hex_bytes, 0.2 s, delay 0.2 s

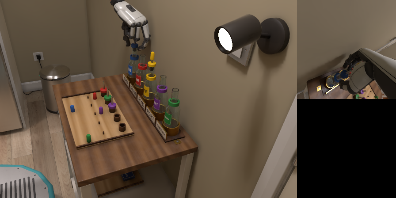R -37 480 1153, 0 100 -2, 88 -1 -48, 49, tips 22 30 176, 34 101 178, 7 100 177, -15 58 90, -31 56 80. Base. Camera 690, 3 56 83, 100 -5 0

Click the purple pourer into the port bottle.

7C180D6FB800800800A77800800800800800800800800800800800800800800800800800800
